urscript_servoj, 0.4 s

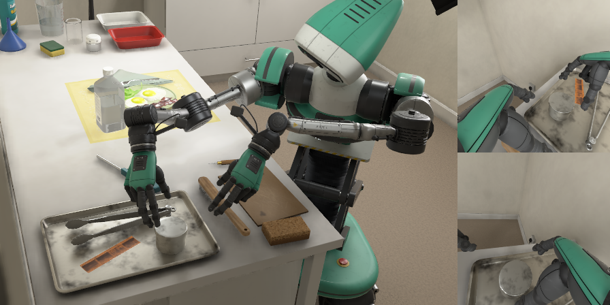R joints 96 34 -33 56 68 -80 4, 758 -277 114, -5 34 -94, 99 17 1, 96, tips 15 -9 124, 24 102 125, 6 102 125, -10 40 66, -22 39 59. L joints 127 7 -94 79 63 -61 109, 670 -166 129, 15 -54 -83, -97 -26 -1, 96, tips 15 9 124, 24 -102 126, 6 -103 126, -10 -40 66, -22 -39 60. Torso joints 69. Camera 1673 189 933, -80 -27 -54, -36 93 7
servoj([1.6773, 0.6019, -0.5755, 0.9819, 1.1857, -1.4017, 0.0761]) # right
rq_move(1) # right
set_thumb([0.015, -0.009, 0.124]) # right
set_index([0.024, 0.102, 0.125]) # right
set_middle([0.006, 0.102, 0.125]) # right
set_ring([-0.010, 0.040, 0.066]) # right
set_little([-0.022, 0.039, 0.059]) # right
servoj([2.2143, 0.1169, -1.6482, 1.3744, 1.0944, -1.0688, 1.9053]) # left
rq_move(0) # left
set_thumb([0.015, 0.009, 0.124]) # left
set_index([0.024, -0.102, 0.126]) # left
set_middle([0.006, -0.103, 0.126]) # left
set_ring([-0.010, -0.040, 0.066]) # left
set_little([-0.022, -0.039, 0.060]) # left
set_torso([0.069])

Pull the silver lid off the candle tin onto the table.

servoj([1.6829, 0.5964, -0.5733, 0.9697, 1.1956, -1.4117, 0.0611]) # right
set_thumb([0.016, -0.009, 0.124]) # right
set_ring([-0.010, 0.040, 0.065]) # right
set_little([-0.021, 0.039, 0.059]) # right
servoj([2.0238, -0.0772, -1.6304, 1.0136, 0.8962, -0.8517, 2.0257]) # left
set_little([-0.020, -0.039, 0.060]) # left
